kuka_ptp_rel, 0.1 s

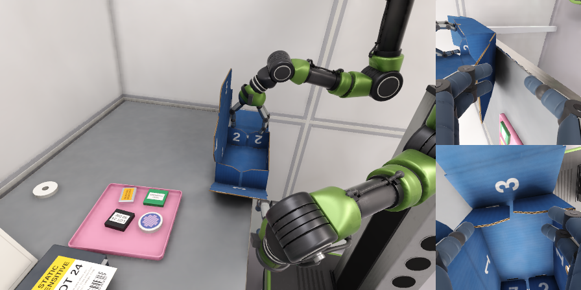R joints -15 -16 119 -16 -65 -156, 419 -157 88, 1 0 -100, -99 12 -1, 86, tips 0 -52 146, 12 55 146, -12 48 147. L joints 36 -12 102 20 -97 -120, 354 246 60, 13 -86 -50, 1 50 -87, 39, tips 0 28 145, 12 -28 146, -12 -27 147. Torso joints 752. Base. Camera 413 665 512, 11 -84 -53, -98 -17 6

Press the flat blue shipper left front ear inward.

R: GRIP(86.8)
R: SET_thumb({thumb_x 0.0, thumb_y -1.1, thumb_z -1.0})
R: SET_index({index_x 0.0, index_y 1.7, index_z -0.2})
L: GRIP(38.5)
